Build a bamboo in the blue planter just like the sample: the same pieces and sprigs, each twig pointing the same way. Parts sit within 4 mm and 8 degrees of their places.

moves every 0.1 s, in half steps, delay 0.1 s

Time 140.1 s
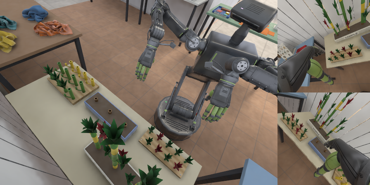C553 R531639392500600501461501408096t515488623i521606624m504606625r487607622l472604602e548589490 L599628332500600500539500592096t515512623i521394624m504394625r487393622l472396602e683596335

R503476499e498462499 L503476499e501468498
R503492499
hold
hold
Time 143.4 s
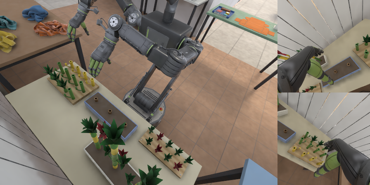C553 R422634457501600501435501424096t515488623i521606624m504606625r487607622l472604602e467581545 L468624379500600500564500576096t515512623i521394624m504394625r487393622l472396602e550590356

hold
hold
hold
hold
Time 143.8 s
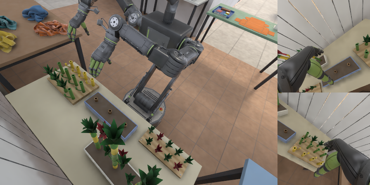C553 R422634457500600501435501424096t515488623i521606624m504606625r487607622l472604602e467581545 L469624378500600500564500576096t515512623i521394624m504394625r487393622l472396602e550590356

hold
E508499
E532494
E565489
E593484
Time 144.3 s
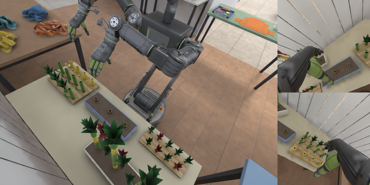C553 R422634457500600501435501424096t515488623i521606624m504606625r487607622l472604602e467581545 L469624379500600500564500576096t515512623i521394624m504394625r487393622l472396602e550590356

E606482
E598483
E572487
hold
